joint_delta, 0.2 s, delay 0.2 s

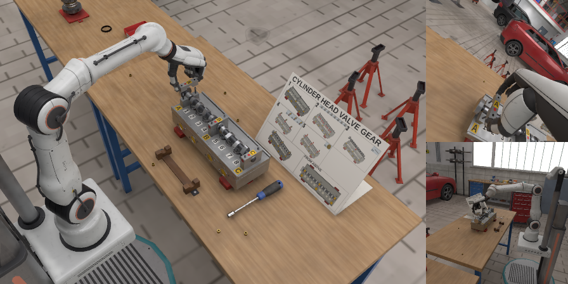R joints -16 0 100 -33 54 16, 625 130 206, 0 -1 -100, 100 -10 0, 45, tips 21 21 177, 22 111 178, 9 64 89, -14 61 80, -31 60 72. Torso joints 377. Base. Camera -43 -783 1178, 43 49 -76, 75 -66 0

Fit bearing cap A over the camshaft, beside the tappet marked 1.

R504501510520476496485t502530495i503470495m500500500r500500500l501500500 B500500500
